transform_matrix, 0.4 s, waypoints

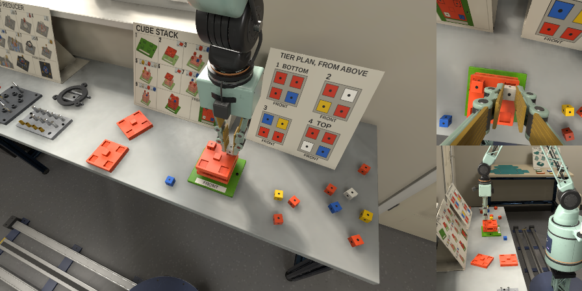R 592 -87 115, 0 -1 -100, 1 -100 1, 21. Camera 247 -213 619, 53 26 -81, 38 -92 -4
matrix: 1.000 0.005 -0.004 0.592 0.005 -1.000 -0.011 -0.087 -0.004 0.011 -1.000 0.115; gripper: 0.021

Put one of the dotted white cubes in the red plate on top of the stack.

matrix: 1.000 0.005 -0.003 0.592 0.005 -1.000 -0.005 -0.087 -0.003 0.005 -1.000 0.109; gripper: 0.014
